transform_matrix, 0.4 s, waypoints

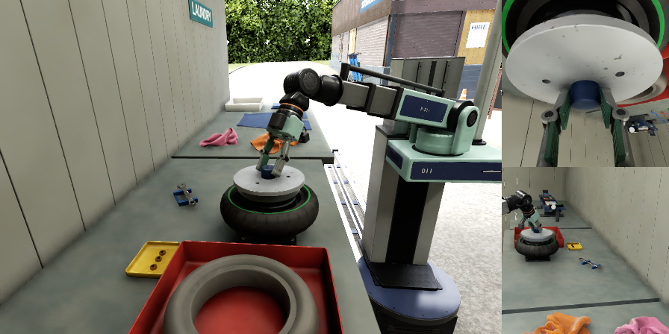R 478 -590 174, 46 -33 -82, 59 81 0, 37. Base. Camera 1134 -547 429, -93 -13 -36, -12 99 -3
matrix: -0.662 0.590 0.462 0.478 0.486 0.808 -0.334 -0.590 -0.570 0.004 -0.821 0.174; gripper: 0.037
base: 0.000 0.000 0.000

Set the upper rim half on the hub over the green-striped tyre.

matrix: -0.662 0.590 0.463 0.477 0.486 0.808 -0.335 -0.590 -0.571 0.003 -0.821 0.143; gripper: 0.027
